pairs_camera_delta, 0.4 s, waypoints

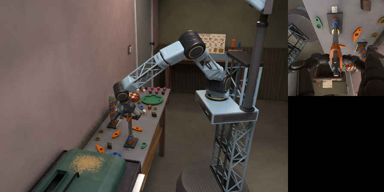R -92 141 1603, 14 61 78, -94 -16 30, 32, tips 0 -29 157, 30 103 173, 0 27 160, -30 96 176. Base. Camera 1017, -2 -90 -43

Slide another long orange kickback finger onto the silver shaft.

position x=+2 y=+35 z=+20 rotation rx=+20.9 ry=+3.2 rz=-7.0 grip=-15 thumb thumb_x=+0 thumb_y=+16 thumb_z=-7 index index_x=+0 index_y=+5 index_z=-4 middle middle_x=+0 middle_y=-28 middle_z=-16 ring ring_x=+0 ring_y=+0 ring_z=+0 | base forward=+0 left=+0 turn_left=+0.0
